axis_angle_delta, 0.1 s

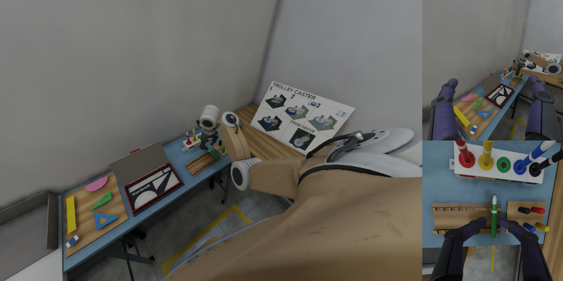R 477 -332 953, 21 -13 -97, 3 -99 14, 20, tips 0 -18 146, 0 19 147. L 329 310 1227, 62 -78 -7, -78 -62 8, 126, tips 0 75 146, 0 -74 147. Base. Head -37 46. Camera 79 -47 1500, 56 -42 -72, -60 -80 0

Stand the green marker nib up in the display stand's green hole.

right position: -0.1 -0.5 -1.3; rotation: -0.15 0.99 -0.07 7.2; gripper: 2.0; thumb: 0.0 0.1 0.0; index: 0.0 0.0 0.0
left position: 0.0 0.0 0.0; rotation: 0.68 -0.64 -0.36 0.1
base: 0.0 0.0 0.0
head: 0.1 -0.1
